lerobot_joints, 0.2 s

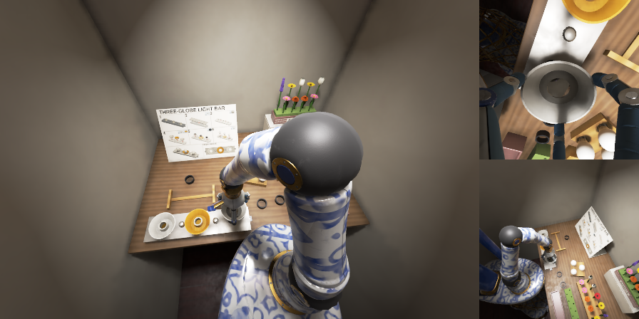R joints -49 17 -1 136 0 26 36, 270 234 106, 1 0 -100, 98 21 1, 103, tips 0 -61 147, 51 29 147, -51 29 147. Torso joints 578. Base. Camera 14 164 777, 61 11 -79, 17 -98 0
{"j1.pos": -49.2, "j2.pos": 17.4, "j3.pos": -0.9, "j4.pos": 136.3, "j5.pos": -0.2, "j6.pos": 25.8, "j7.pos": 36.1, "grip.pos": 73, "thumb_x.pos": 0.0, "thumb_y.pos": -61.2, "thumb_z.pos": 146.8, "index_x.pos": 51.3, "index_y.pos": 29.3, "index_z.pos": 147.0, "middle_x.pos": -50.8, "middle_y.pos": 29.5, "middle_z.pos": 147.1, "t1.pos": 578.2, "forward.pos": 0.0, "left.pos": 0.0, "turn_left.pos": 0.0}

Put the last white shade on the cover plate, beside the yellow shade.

{"j1.pos": -51.2, "j2.pos": 16.9, "j3.pos": 0.4, "j4.pos": 138.3, "j5.pos": -0.7, "j6.pos": 24.5, "j7.pos": 36.6, "grip.pos": 62, "thumb_x.pos": 0.0, "thumb_y.pos": -54.5, "thumb_z.pos": 147.0, "index_x.pos": 42.2, "index_y.pos": 24.2, "index_z.pos": 147.3, "middle_x.pos": -41.4, "middle_y.pos": 24.4, "middle_z.pos": 147.0, "t1.pos": 578.1, "forward.pos": 0.0, "left.pos": -0.1, "turn_left.pos": 0.0}
